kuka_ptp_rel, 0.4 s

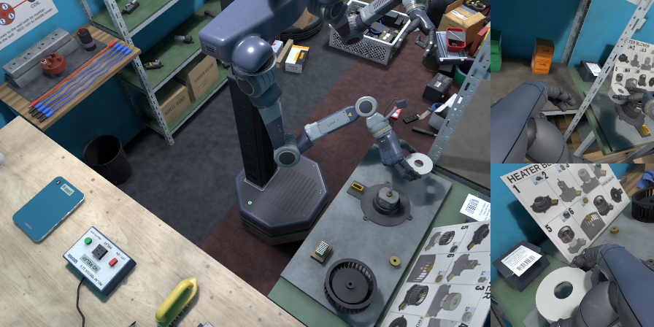R joints 3 26 -41 98 -34 -84 119, 587 -89 1025, 74 30 -61, 37 -93 0, 72, tips 15 4 125, 23 91 126, 6 90 125, -9 41 58, -21 40 53. L joints 77 43 -39 112 93 -94 32, 404 248 1157, -2 -82 -57, -100 3 1, 80, tips 15 1 125, 24 -94 125, 6 -94 125, -10 -40 66, -21 -39 59. Torso joints 639. Base. Camera 635 -886 2060, -40 41 -82, 80 59 -10

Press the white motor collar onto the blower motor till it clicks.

R: PTP_REL {A1 11.60, A2 -4.08, A3 5.19, A4 13.44, A5 10.57, A6 2.77, A7 -19.04}
R: GRIP(57.6)
R: SET_ring({ring_x -0.4, ring_y 0.9, ring_z -1.2})
R: SET_little({little_x -0.4, little_y 1.0, little_z -1.3})
